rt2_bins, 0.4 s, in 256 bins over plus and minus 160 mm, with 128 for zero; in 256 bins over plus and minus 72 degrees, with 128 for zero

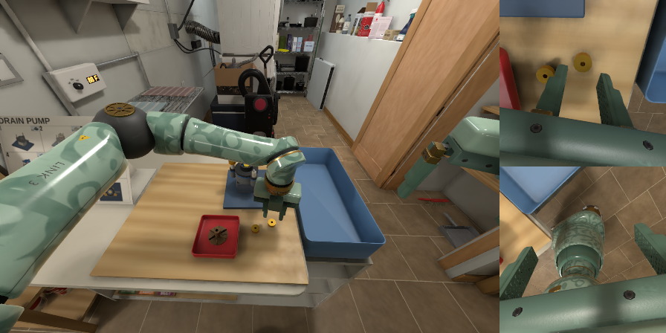R 382 -267 285, 0 0 -100, -32 -95 0, 110. L 462 -9 72, 0 0 -100, -5 -100 0, 34. Camera 178 14 493, 75 12 -65, 16 -99 0

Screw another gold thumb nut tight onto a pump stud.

0 128 128 128 128 128 128 0 128 128 124 128 128 129 176
